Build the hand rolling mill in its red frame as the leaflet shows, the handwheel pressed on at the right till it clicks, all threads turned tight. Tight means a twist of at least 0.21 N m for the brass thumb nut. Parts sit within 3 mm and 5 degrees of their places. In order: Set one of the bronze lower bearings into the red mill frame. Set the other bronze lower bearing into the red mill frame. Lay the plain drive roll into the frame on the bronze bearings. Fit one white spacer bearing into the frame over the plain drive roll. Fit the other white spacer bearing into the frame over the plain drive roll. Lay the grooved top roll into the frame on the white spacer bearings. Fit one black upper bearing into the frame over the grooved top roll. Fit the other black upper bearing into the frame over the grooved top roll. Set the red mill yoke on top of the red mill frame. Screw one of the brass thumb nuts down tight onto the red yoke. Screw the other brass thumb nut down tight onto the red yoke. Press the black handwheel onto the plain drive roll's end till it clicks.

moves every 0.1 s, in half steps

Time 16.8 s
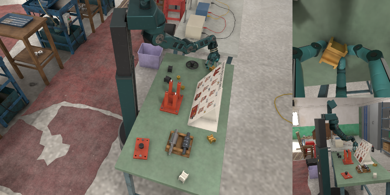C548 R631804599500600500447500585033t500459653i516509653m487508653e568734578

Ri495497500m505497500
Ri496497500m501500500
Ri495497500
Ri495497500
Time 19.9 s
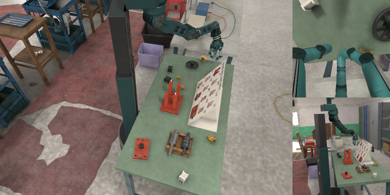C548 R631776599500600500447500585012t500471650i505503652m493504651e568705578

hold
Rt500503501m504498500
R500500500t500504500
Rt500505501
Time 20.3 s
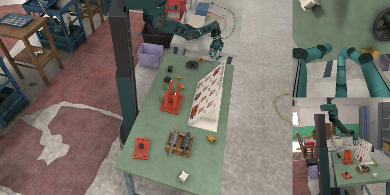C548 R631776599500600500447500585013t500471652i506504654m493504654e568705578

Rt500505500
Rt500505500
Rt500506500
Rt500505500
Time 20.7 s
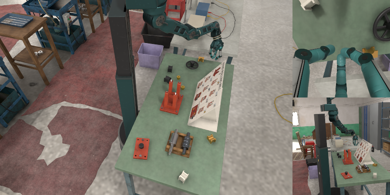C548 R631776599500600500447500585009t500478653i506504654m493504654e568705578

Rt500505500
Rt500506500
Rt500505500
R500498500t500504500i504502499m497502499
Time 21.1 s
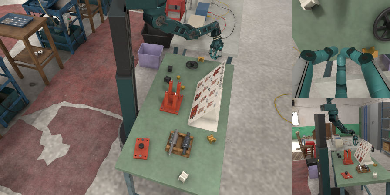C548 R631776599500600500447500585004t500485653i506504654m493504654e568705578

R500484500t500497500i510505499m491505499
R502468499500502500500t500490500i514508499m487508499
R502460499t500485500i517510500m484509500
R502460499500502500500t500483500i517510500m483510500
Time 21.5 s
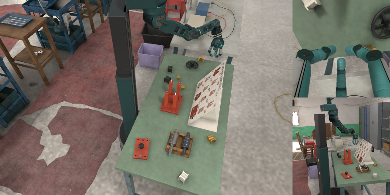C548 R631771599500600500448500585027t500477653i518511653m482511652e567706577

R502474499t500482500i517510500m483510500
Rt500484500i515509500m484509500
hold
hold
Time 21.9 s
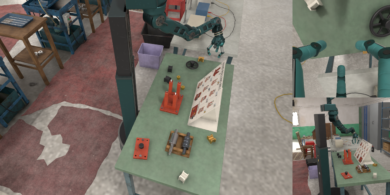C548 R631768599500600500448500586068t500457653i536521653m463521653e567706577

hold
Re500506500
R500504500e500512500
R500518500e500522500
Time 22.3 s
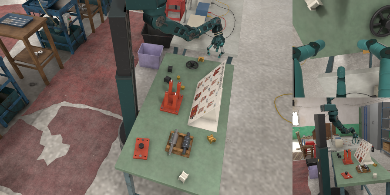C548 R631768599500600500448500586072t500456653i538522653m461522653e567708577

R500534500e500532500
R500548500e502540499
R500554500e502542499
R500546500e502540499
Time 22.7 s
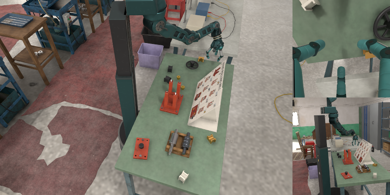C548 R631777599500600500448500585072t500456653i538522653m461522653e567715577

R500540500e500538500
R500538500e500538500
R499538498e500540500
R500536500e500540500
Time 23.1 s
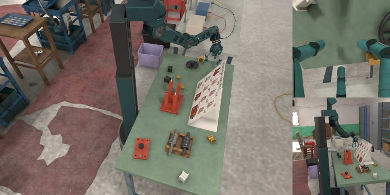C548 R631785599500600500448500586072t500456653i538522653m461522653e567724577

R500538500e500540500
R500538500e502540499
R500534500e500540500
R500524500e500538500
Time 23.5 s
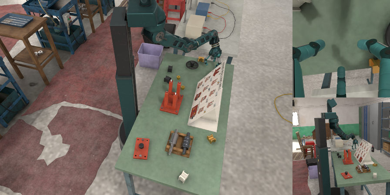C548 R631794599500600500448500586072t500456653i538522653m461522653e567732577

hold
hold
hold
hold
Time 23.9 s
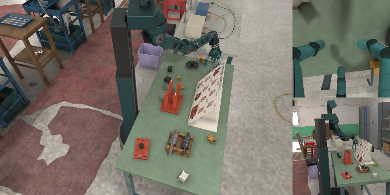C548 R631795599500600500448500586072t500456653i538522653m461522653e567735577

hold
R494488501500494500500t500504500i496498500m503498500
R487474506500484500500t500505500i495497500m504497500
R478462514500476500500t500505500
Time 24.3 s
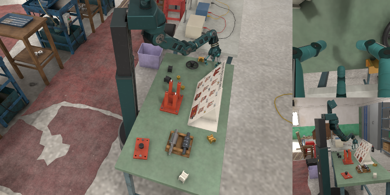C548 R630791600500600500442500581065t500459653i535520653m464521653e566737577

R468452520500470500500t500503499i496498499m504498499
R455442526500460500500t500507498i492495498m508495498
R446434531501454502500t500501500i500500499m501499500
R439430535499450503500t500499501i502501501
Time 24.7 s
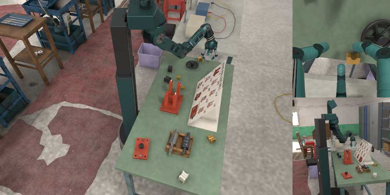C548 R620778606500600501420500560055t500464652i531518652m469518652e558743577

R436428537498448501500t500497501i504502501
R434430538500446500500
R435430540501446502500
R436434537499448503500
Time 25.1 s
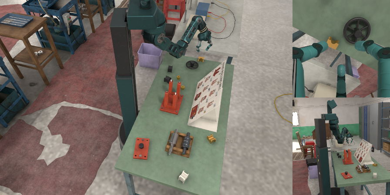C548 R607765613501600501404500529060t500461653i533519652m467519652e552746580

R441438534498454501500
R451446530500460500500
R459456525501468502500
R470468516499476503500
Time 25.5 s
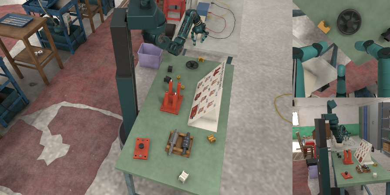C548 R595752620500600500400500497060t500461653i534519652m467519652e550744585

R480478510499484503500
R491490505500492500500
hold
R500500500
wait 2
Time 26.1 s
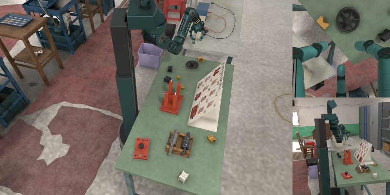C548 R594750621500600500400500492060t500461653i534519652m467519652e549743587

B499500497
B498500491
B496500484
B494500478
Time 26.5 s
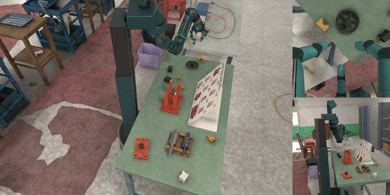C548 R595750619500600500400500494060t500461653i534519652m467519652e549743585

B492500472
B490500465
B488500459
R501500497 B487501454
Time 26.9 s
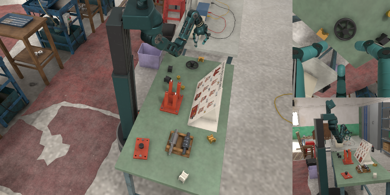C548 R598750609500600500400500504060t500461653i534519652m467519652e550743580

B486501449
B484501444
B482501440
B481501434
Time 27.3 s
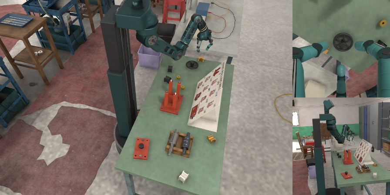C548 R601750593500600500402500518060t500461653i534519652m467519652e549743570

B480501430
B479502426
B478502422
B478502420
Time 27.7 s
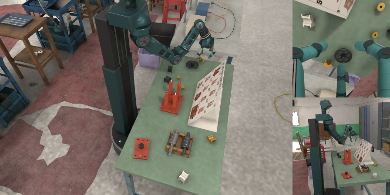C548 R601750567500600500409500540060t500461653i534519652m467519652e545743558

B477502419
R500500500 B476502417
B475502415
B475502413
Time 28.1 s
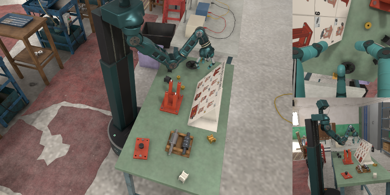C548 R596750544500600500419500559060t500461653i534519652m467519652e538743545

B475502412
R484494501 B475502412
B475502413
B475502413
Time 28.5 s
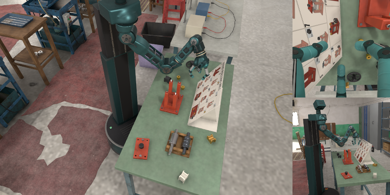C548 R581750516500600500440500580060t500461653i534519652m467519652e527744534

B476502415
B476503415
B476503417
B477503422
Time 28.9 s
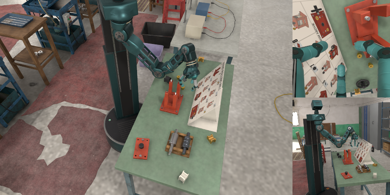C548 R562750494500600500462500592060t500461653i534519652m467519652e514744525

B479502427
B480502430
B481502433
R500502500 B482502436
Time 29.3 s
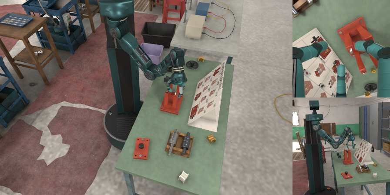C548 R544750483500600500480500598060t500461653i534519652m467519652e502744522

B483502442
B484502446
B486502451
B487502455
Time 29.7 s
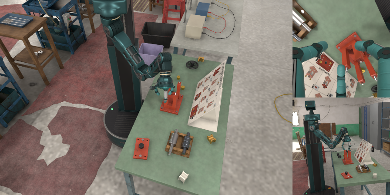C548 R523750473501600500499500600060t500461653i534519652m467519652e493743522

B488502462
B490501468
R490494511499500498500 B492501474
B495501479
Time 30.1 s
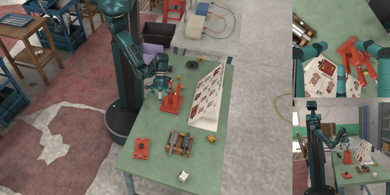C548 R517750474499600499508501600060t500461653i534519652m467519652e487744522

B497501484
B499501490
R491500501 B499501496
B496501505
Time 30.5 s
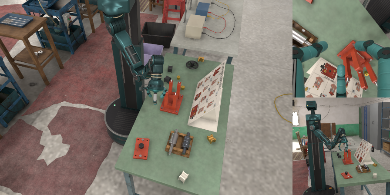C548 R510750471500600500512500599060t500461653i534519652m467519652e484744522

B492501516
B487501529
R510500508 B482500541
B477500551
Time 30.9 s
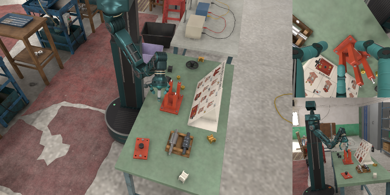C548 R516750477500600500507500600060t500461653i534519652m467519652e491743530

R507500512 B473499561
B470499571
R503500508 B466498579
R499500503500498500500 B463497584
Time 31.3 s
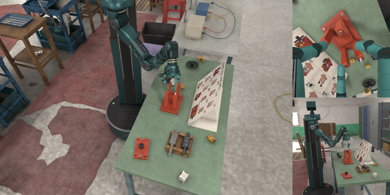C548 R539750506500600500489500599060t500461653i534519652m467519652e503743550

B461497589
B460496590
B459496591
B458496591
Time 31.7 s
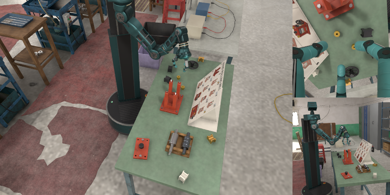C548 R560751547499600500464500593060t500461653i534519652m467519652e512744579

B459495589
B459495587
B461496581
B463496574
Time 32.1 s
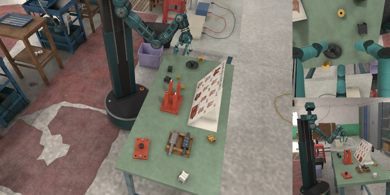C548 R568750591500600500443500582060t500461653i534519652m467519652e514744611

B466496570
B469496562
B473497553
R495498515 B477497541
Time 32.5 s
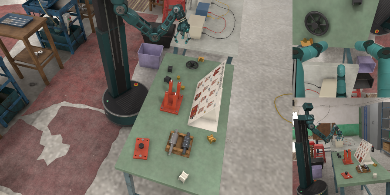C548 R566750624500600501428499569060t500461653i534519652m467519652e511744637

B482498533
R510506513 B487498524
R504504495500502500500 B492498514
R496500486 B498498506
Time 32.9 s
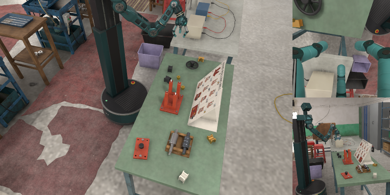C548 R565751642500600500423500564060t500461653i534519652m467519652e508743649

B509498501
B524498501
B539499506
B550499510
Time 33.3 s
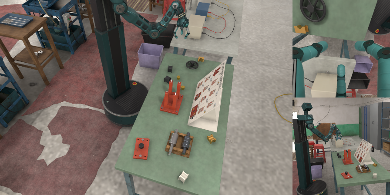C548 R569750634501600500424501565060t500461653i534519652m467519652e514743641

B554500508
B551500507
B541500507
B527500506
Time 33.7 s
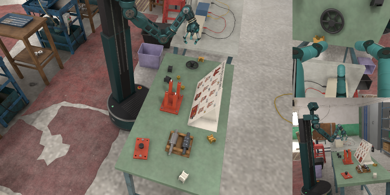C548 R586751617500600501424499565060t500461653i534519652m467519652e529743626

hold
hold
hold
hold
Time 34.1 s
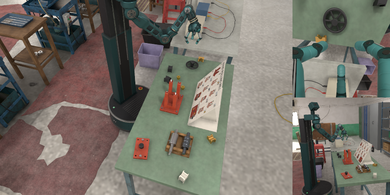C548 R587750619500600500423500564060t500461653i534519652m467519652e531743625

hold
R498502485
hold
hold
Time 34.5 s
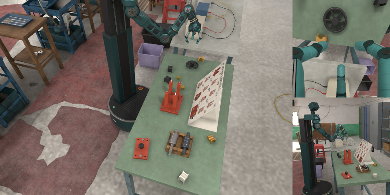C548 R588750618500600500423500564060t500461653i534519652m467519652e530744623

hold
hold
R500504507502504496500
R500504507507510489500
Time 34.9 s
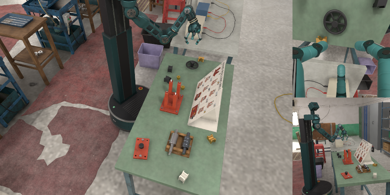C548 R587750617501600501424500565060t500461653i534519652m467519652e530744623

R499506503513518483500
R498508497518524480500
R497512492523530476500
R499514491529536470500
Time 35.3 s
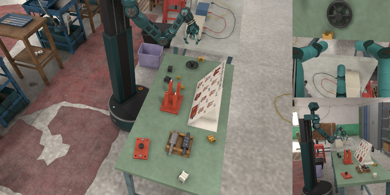C548 R588752618514599510433502575060t500461653i534519652m467519652e525749620

R503516493533540470500
R504518500536542471500
R507520500537544472500
R506520501541544475500
